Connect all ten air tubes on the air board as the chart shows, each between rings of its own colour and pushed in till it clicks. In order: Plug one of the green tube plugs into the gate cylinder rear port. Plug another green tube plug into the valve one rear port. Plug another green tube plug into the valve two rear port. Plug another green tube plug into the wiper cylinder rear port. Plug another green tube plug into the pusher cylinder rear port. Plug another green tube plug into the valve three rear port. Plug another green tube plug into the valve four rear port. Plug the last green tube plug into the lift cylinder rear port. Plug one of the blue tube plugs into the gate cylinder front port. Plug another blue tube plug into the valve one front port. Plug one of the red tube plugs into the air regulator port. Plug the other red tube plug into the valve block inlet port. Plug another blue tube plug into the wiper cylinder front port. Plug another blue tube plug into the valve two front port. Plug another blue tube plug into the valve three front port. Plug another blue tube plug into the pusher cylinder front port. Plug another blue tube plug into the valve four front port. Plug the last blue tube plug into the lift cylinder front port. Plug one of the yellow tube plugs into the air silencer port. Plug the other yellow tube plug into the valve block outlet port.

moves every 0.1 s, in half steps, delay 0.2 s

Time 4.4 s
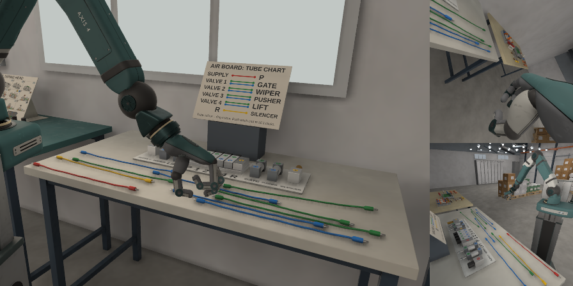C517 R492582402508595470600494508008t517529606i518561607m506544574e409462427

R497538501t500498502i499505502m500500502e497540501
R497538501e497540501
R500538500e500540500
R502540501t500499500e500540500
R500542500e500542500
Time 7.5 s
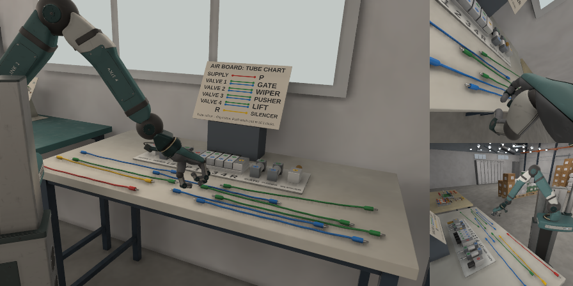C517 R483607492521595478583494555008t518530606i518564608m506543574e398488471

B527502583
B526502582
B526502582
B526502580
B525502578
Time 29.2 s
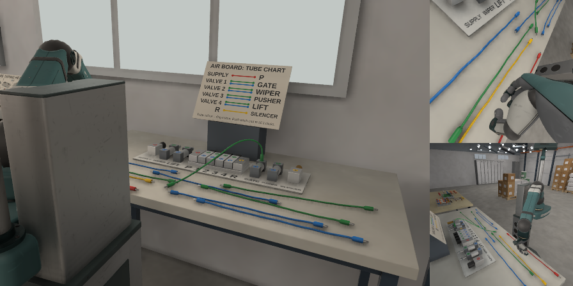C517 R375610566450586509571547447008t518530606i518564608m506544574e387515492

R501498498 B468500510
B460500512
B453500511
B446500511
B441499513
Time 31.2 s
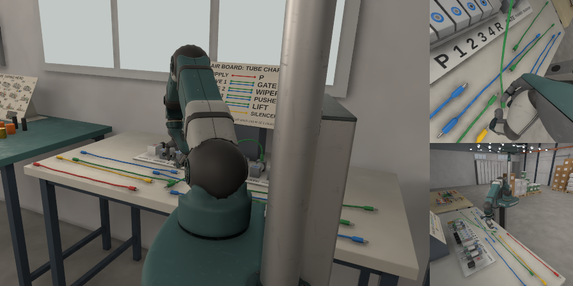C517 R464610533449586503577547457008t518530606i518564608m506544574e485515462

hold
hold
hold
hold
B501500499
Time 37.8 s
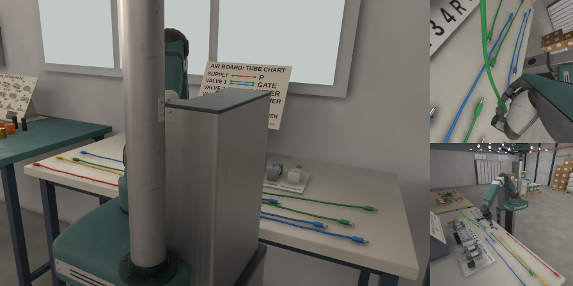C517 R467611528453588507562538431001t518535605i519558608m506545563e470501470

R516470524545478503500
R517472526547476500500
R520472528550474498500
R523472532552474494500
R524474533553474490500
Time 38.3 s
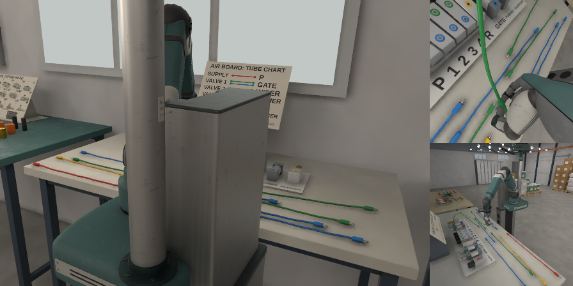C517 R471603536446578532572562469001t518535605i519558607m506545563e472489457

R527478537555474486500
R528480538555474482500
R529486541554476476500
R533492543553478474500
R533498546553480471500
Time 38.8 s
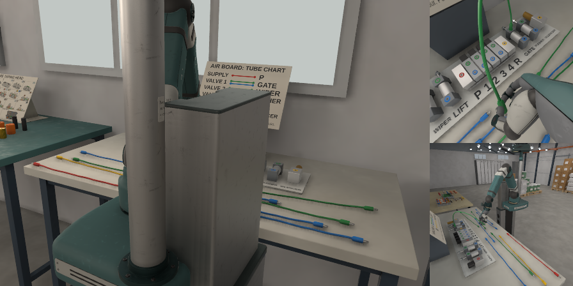C517 R477597546446566552582556514001t518535605i519558607m506545563e474485451

R535502551553482466500
R538508565551486465500
R540516578547490465500
R538528588534494474500
R535536593518498485500
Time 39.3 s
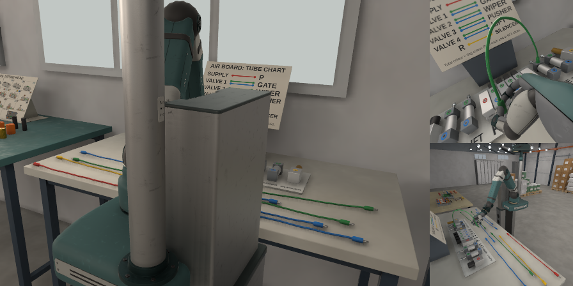C517 R487596562453552571587514547001t518535605i519558607m506545563e479496464

R530536590508500495500
R524534580503502499500
R518526560
R511518539t502515492i503483488
R506510520
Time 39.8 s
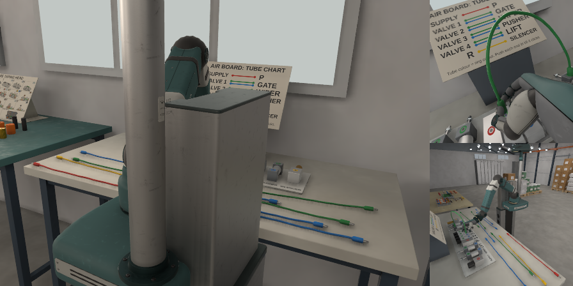C517 R494604585457547577587499549001t518535605i519558607m506545563e482513478

hold
hold
hold
hold
R503508499
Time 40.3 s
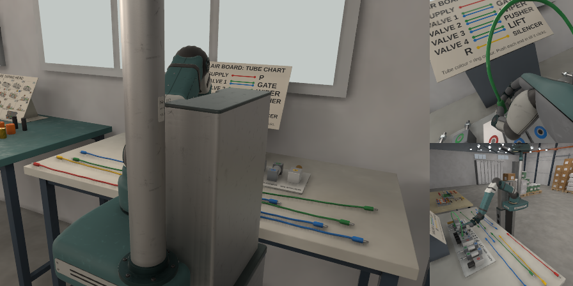C517 R495606589457547577587500549001t518535605i520557607m506545563e483515479

R504518498
R503520499
R502518501498500499500
R499514502490498497500
R499510502485496493500
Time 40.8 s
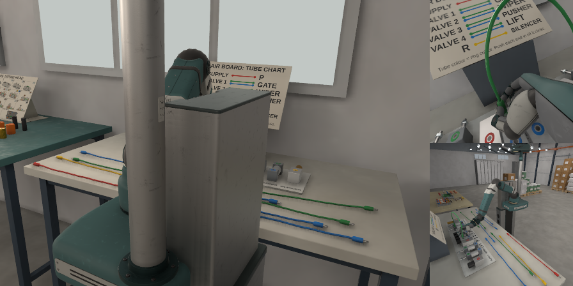C517 R496610589457549576587500549001t518535605i520557607m506545563e483518481

R500506500489496496500
hold
hold
R500510500500500500500
R500516500
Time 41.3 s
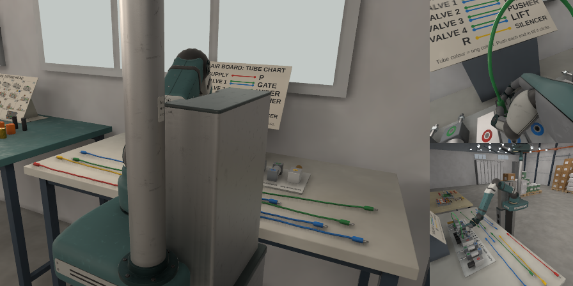C517 R496611589457554572586501551001t518535605i520557607m506545563e483517480

R500520500501500498500
R499522497499498497500
R498526499
R498528499498500499500
R498524499500500500500
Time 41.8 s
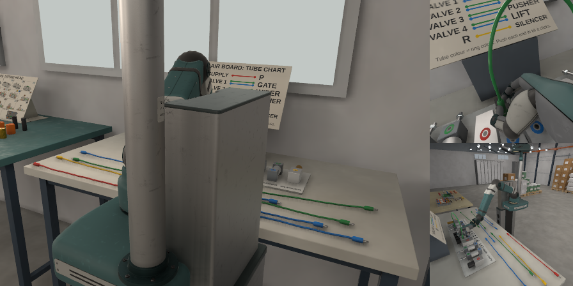C517 R496614589458554572586499551001t519535605i520557607m506545563e483519481

R499520497t500515494
R499512497t500516492i502484491
R498506499
R498500499
R498494499
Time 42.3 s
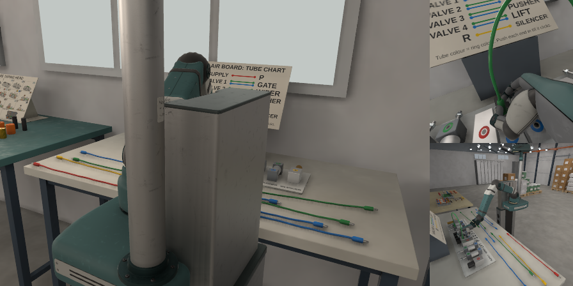C517 R496614589458554572586498551001t519535605i519557607m506545563e483519481

hold
R498496499t501515492i503485490
hold
Rt502516491i504484489
hold
hold
R500496500
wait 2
Rt501509496i502491495
R499498497t501500500i500499500
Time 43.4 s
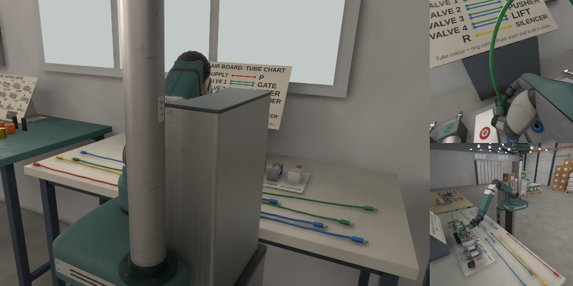C517 R496613589458554572586499551001t518535606i518557608m506545563e483519481

Rt500498500i500502500
R501500498t500496501i499504500
R506500490t500496500i500504499
R512498477500502500500
R514490464500504500500t500499499i500503500m500499503
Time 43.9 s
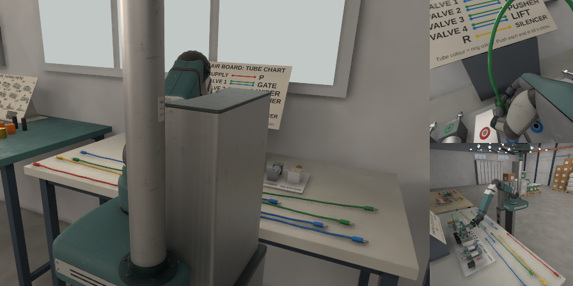C517 R496613588458554573586498551007t518531607i518561608m506545563e484518481

R512480456m500499507
R503474448m500498507
R492472439m500500506
R485468423498500496500t500500501m500500505
R491464410495496490500
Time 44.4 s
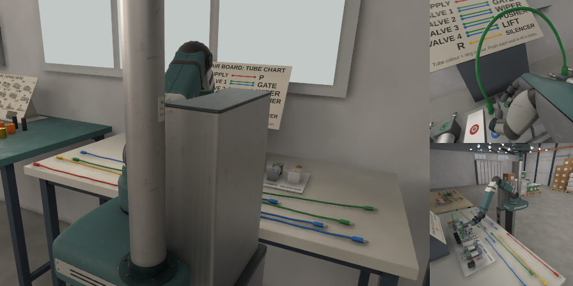C517 R498608577460554574587498549009t518530606i518564608m506543570e484508474

R518466404487492471500
R547472402478488454500
R559478402472484446500
R561486402469484446500
R563496400468484448500
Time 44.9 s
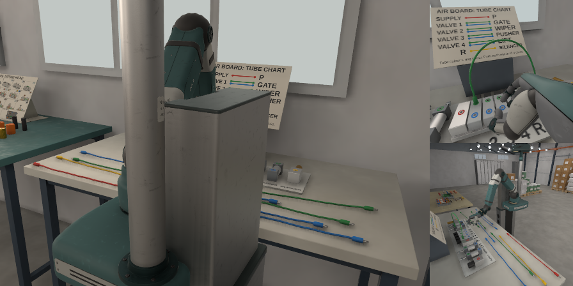C517 R504600552472571564581483555009t518530607i518564608m506543574e485492458

R563508400465482449500
R563518400464480451500
R563526400463480452500
R561532402464480455500
R559534405464482459500
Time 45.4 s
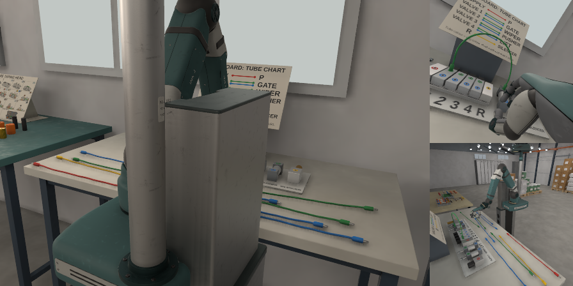C517 R523603521507594533555469577009t518530607i518564608m506543574e489484445

R551530416467484466500
R538522432473486475500
R522512460483492485500
hold
hold
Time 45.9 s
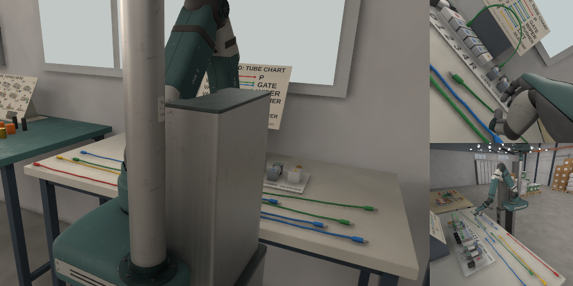C517 R535610501530595512536477590009t518530607i518564608m506543574e493484441

hold
hold
hold
B504500503
B515500513
B530501527
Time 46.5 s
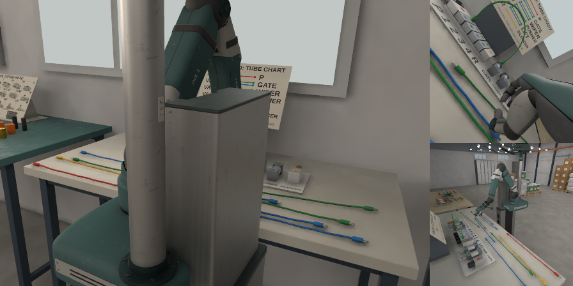C517 R535610501530595511536478591009t518530607i518564608m506543574e493484441

B543502539
R495500501 B552502546
B556502549
B555502548
B548502543
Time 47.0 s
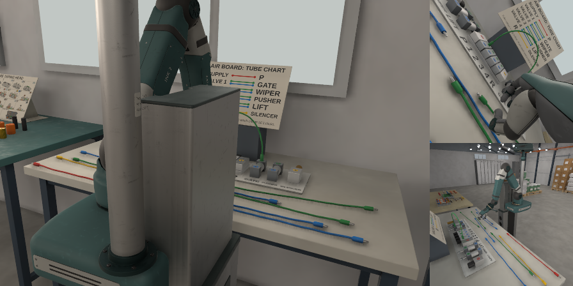C517 R503610515528595515524478594009t518530607i518564608m506543574e465484452

B537501533
B522501519
B509500505
R504500500 B508500491
B517500479
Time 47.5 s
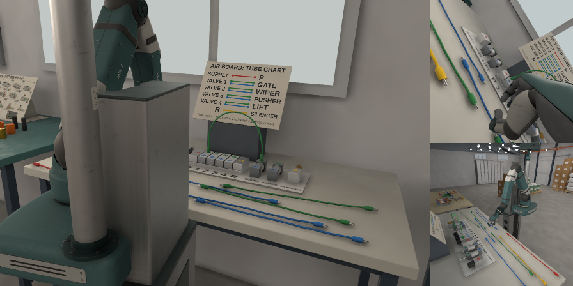C517 R470610525527595518512478597009t518530607i518564608m506543574e445484457

B529500467
R496500500 B539499456
B547498445
B554497439
B560497433
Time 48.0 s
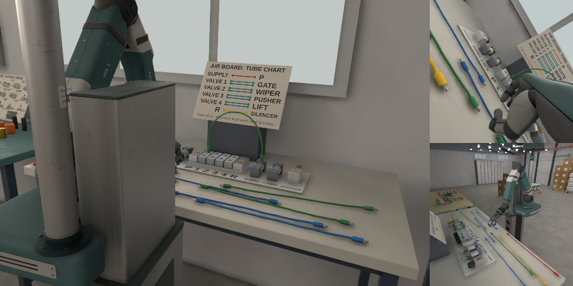C517 R469610525529595514526478594009t518530607i518564608m506543574e434484461

R499500502 B564496429
B566496426
B567495426
B566495427
B562496431
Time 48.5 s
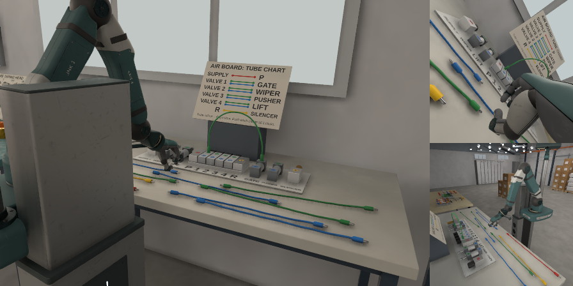C517 R465610526532595506550478584009t518530607i518564608m506543574e415484474

B557496438
B551497444
B543498454
B534498464
B524499473
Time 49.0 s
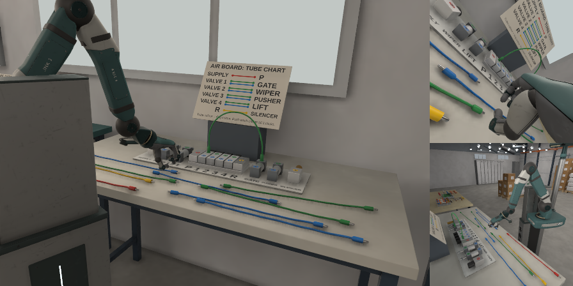C517 R463610528532595499567478571009t518530607i518564608m506543574e401484488

B513499487
R500500500
hold
hold
hold
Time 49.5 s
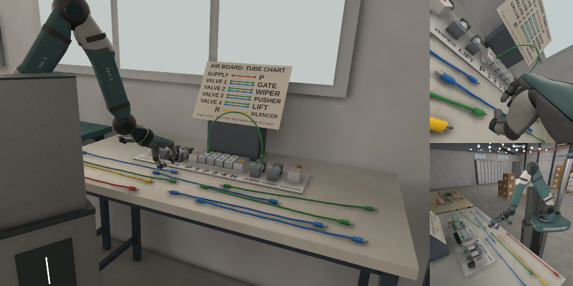C517 R462610529532595497571478567009t518530607i518564608m506543574e399484492

R499504502492492498500 B500500500
R499508502483482494500
R501514503475476492500
R501520503469470489500
R500530504469468489500
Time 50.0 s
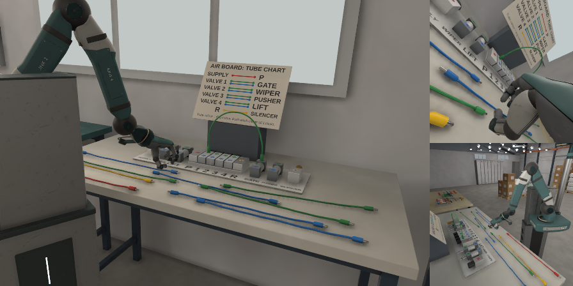C517 R462611529535593492564482574009t518530607i518564608m506543574e399484494

R500536504471472490500
R498534503477476491500
R498526503484482492500
R499514502
R500504500498498499500
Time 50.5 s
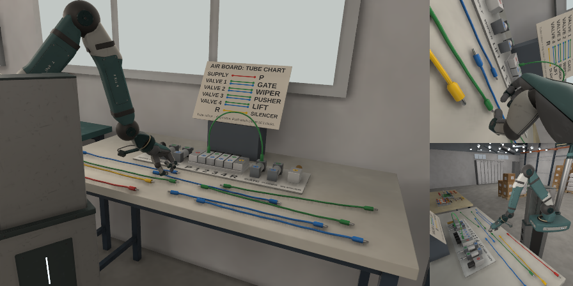C517 R462619529548585480542498591009t518530607i518564608m506543574e405489498

hold
hold
R507516504
R515532509499500502500
R514536508
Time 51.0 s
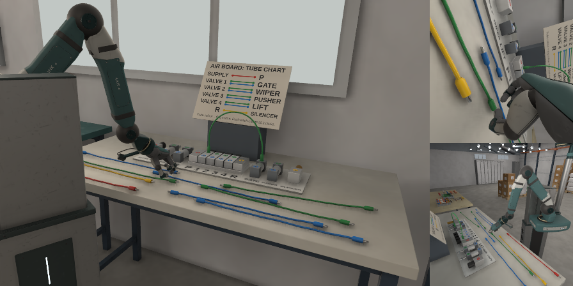C517 R463623530549585479540500592009t518530607i518564608m506543574e407491499

R504530505
R499518502
hold
R500504500
hold
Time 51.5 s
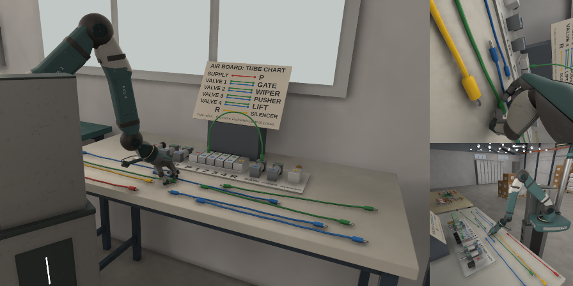C517 R465628531549585479540500592009t518530607i518564608m507543574e411496502

Rt500501500i500499500
Rt500505500i500495500
hold
hold
Rt500502500i500495500
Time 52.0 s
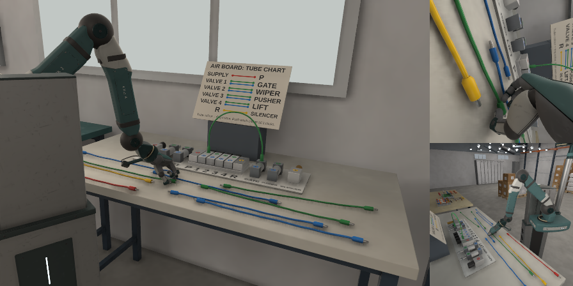C517 R465627531549585479540500592004t517533607i518562608m507543574e411496502

Ri501495500
Rt501501498i501496498
R500504496499502502500t501509494i502489494m500500497
Rt502516491i503483490
Rt502517491i504483490m500500497
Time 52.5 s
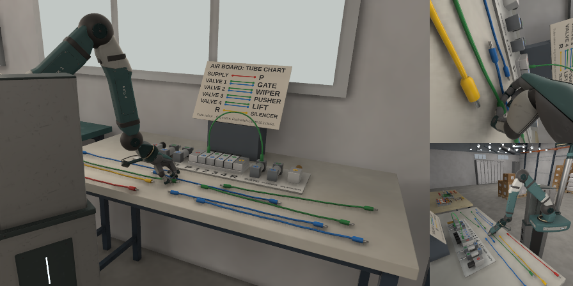C517 R465628531548585479540500592001t518535605i518560607m507543572e411496502

R498504496m500500497
Rt502517490i503482489m500500497
R499504497m500500497
Rm500500497
R499500497
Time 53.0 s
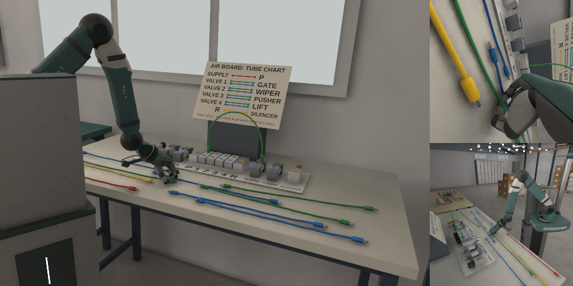C517 R465627531548585479540499592001t518535606i518559608m507543568e411496502

R499488497m500500497
R499474497
R501458498t501515491i503484490m500501498
R498448499t501511494i502488493m500501498
R497444498500500500500t500508496i501491495m500501498
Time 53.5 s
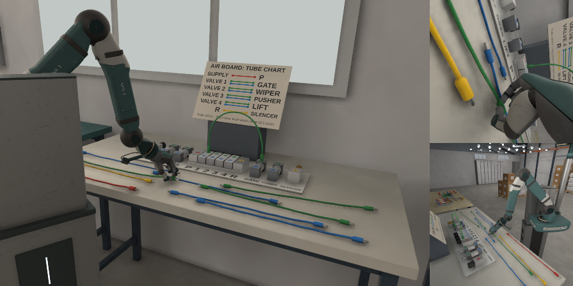C517 R465621531548585479540500592001t518535606i519559608m507544564e407492500

R493440496m500501498
R490434494t501508496m500501499
R486430492
R481426489
R476420486
